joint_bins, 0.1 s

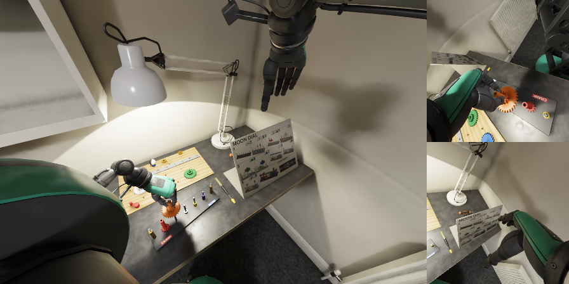R joints 119 9 -88 83 -100 89 -106, 489 85 524, 0 0 -100, 100 0 0, 96, tips 15 -12 123, 21 106 124, 4 106 125, -13 107 122, -28 104 102. L joints -43 40 32 126 82 -73 -62, 255 329 152, 0 0 -100, -49 87 0, 1, tips 16 -36 124, 16 -59 125, 7 -45 63, -10 -43 56, -22 -42 51. Torso joints 341. Base. Camera 94 41 671, 69 38 -62, 47 -88 -2

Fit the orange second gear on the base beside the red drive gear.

128 128 128 128 128 128 128 255 128 128 128 128 128 128 128 128 128 128 128 128 128 128 128 128 127 127 127 128 129 126 0 128 129 129 128 127 129 128 128 128 128 128 128 128 128 128 128 128 128 128
